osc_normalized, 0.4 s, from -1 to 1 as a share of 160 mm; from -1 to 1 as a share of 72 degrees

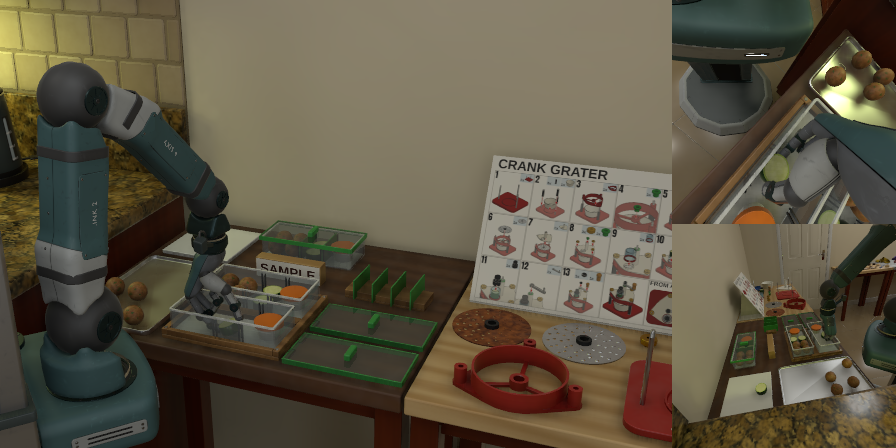R 329 116 41, 39 -46 -80, -52 61 -60, 24, tips 15 20 124, 15 74 125, 6 45 64. Base. Camera -136 -1217 797, 43 82 -38, 89 -46 -1

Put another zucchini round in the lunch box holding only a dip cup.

[0.000, 0.000, 0.000, 0.000, 0.000, 0.000, 0.32, -0.001, -0.026, 0.001, 0.000, 0.034, 0.000, 0.000, 0.000, 0.038, 0.000, 0.000, 0.000]
